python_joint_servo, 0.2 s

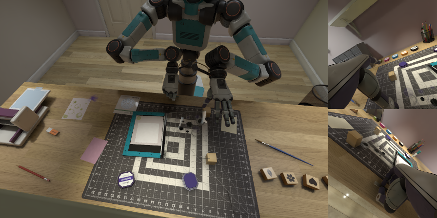R joints 73 28 -82 127 34 -94 79, 446 20 776, -3 -1 -100, 98 21 -3, 0, tips 18 37 104, 20 56 103, 7 33 72, -8 28 67, -17 31 59. L joints 54 45 -40 127 13 -98 76, 588 217 905, 42 -2 -91, -80 -47 -36, 93, tips 16 15 121, 22 -113 115, 4 -149 98, -17 -142 92, -25 -53 106. Torso joints 265. Camera 970 178 1403, -55 -23 -80, -34 94 -3
right.servo_j([1.277, 0.488, -1.424, 2.220, 0.593, -1.648, 1.372])
right.gripper.move(0.000)
right.move_thumb(0.018, 0.037, 0.104)
right.move_index(0.020, 0.056, 0.103)
right.move_middle(0.007, 0.033, 0.072)
right.move_ring(-0.008, 0.028, 0.067)
right.move_little(-0.017, 0.031, 0.059)
left.servo_j([0.944, 0.789, -0.703, 2.217, 0.223, -1.705, 1.329])
left.gripper.move(0.093)
left.move_thumb(0.016, 0.015, 0.121)
left.move_index(0.022, -0.113, 0.115)
left.move_middle(0.004, -0.149, 0.098)
left.move_ring(-0.017, -0.142, 0.092)
left.move_little(-0.025, -0.053, 0.106)
torso.move(0.265)

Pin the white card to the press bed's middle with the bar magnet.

right.servo_j([1.283, 0.485, -1.416, 2.221, 0.604, -1.656, 1.370])
right.move_thumb(0.018, 0.041, 0.102)
right.move_index(0.020, 0.052, 0.101)
right.move_middle(0.007, 0.033, 0.073)
right.move_ring(-0.008, 0.028, 0.066)
right.move_little(-0.016, 0.031, 0.061)
left.servo_j([0.944, 0.788, -0.705, 2.214, 0.222, -1.703, 1.329])
left.move_thumb(0.016, 0.014, 0.121)
left.move_index(0.022, -0.114, 0.115)
left.move_middle(0.004, -0.149, 0.099)
